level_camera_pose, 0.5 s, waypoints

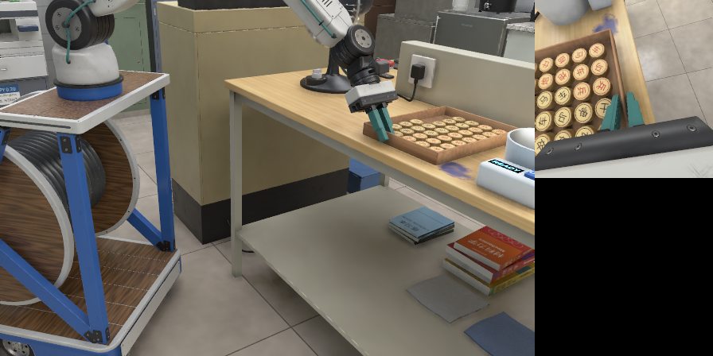R 279 364 1025, 34 78 -52, -84 1 -54, 13. Camera 1185, 1 42 91, 100 -2 0
R570591506534578448416501446013

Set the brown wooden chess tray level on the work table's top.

R569589507534579449416502446013
